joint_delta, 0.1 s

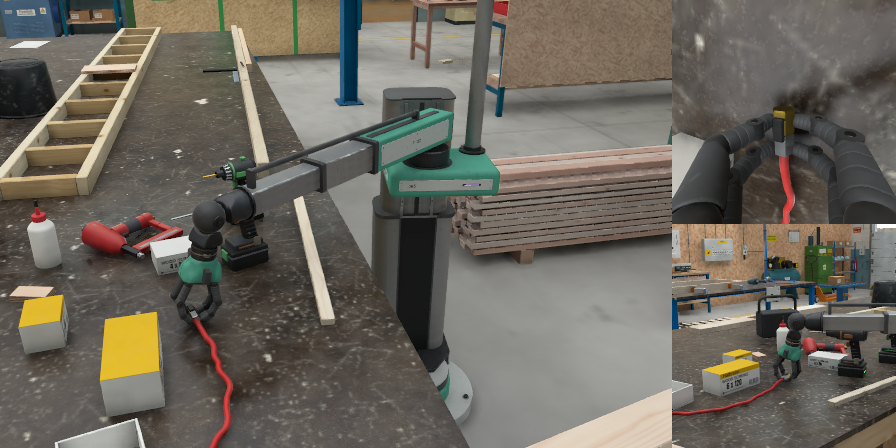R joints 43 189 215 -5 -77 -158, 718 -659 24, 10 -21 -97, -42 88 -24, 15, tips 19 -16 145, 18 16 144, -18 15 144, -18 -16 146. Torso joints 783. Camera 1999 -377 856, -90 4 -43, 4 100 0

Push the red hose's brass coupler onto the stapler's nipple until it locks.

R500500500499501500485t500530483i500460475m500461476r500543471 T527
